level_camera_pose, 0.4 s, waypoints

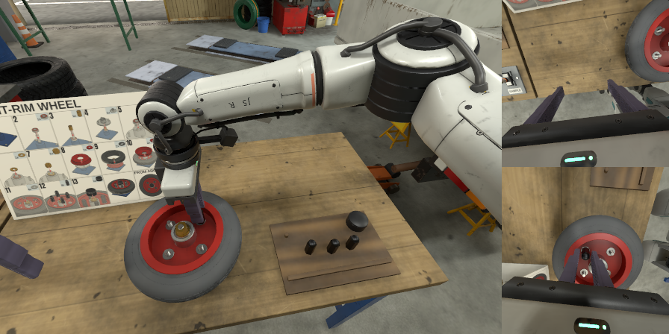R -118 427 273, 0 100 0, 8 0 -100, 27. L -398 361 116, 0 100 0, 98 0 17, 104. Base. Camera 1364, 0 72 69, 100 0 0
R470607318500600500508500400027 L400590279500600500598500517104 B500500500

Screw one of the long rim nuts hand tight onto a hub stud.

R470607318500600500524500403008
